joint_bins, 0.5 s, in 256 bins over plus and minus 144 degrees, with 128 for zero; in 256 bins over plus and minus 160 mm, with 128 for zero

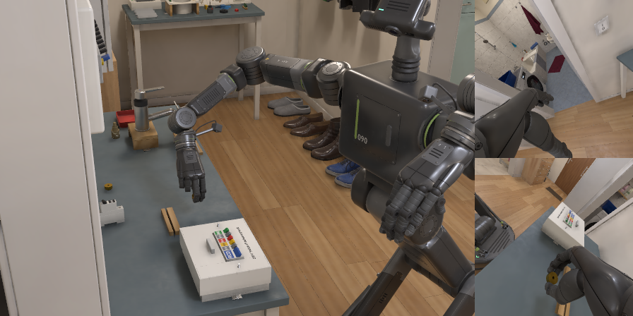R joints 66 81 -85 94 123 -57 -78, 376 -387 65, 0 0 -100, 25 97 -1, 17, tips 15 31 124, 24 62 125, 6 64 125, -10 41 56, -22 41 51. L joints 95 75 -46 97 83 -103 19, 409 444 447, 0 0 -100, -100 0 0, 96, tips 15 12 123, 21 -106 124, 4 -106 125, -13 -107 122, -28 -104 102. Torso joints 316. Base. Camera 1104 1034 991, -47 -76 -45, -86 52 1

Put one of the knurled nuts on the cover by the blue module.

137 119 130 130 126 115 129 5 128 131 127 127 127 127 128 127 127 127 129 128 128 128 128 128 128 128 128 128 128 128 255 128 128 128 128 128 128 128 128 128 128 128 128 128 128 128 127 128 128 128
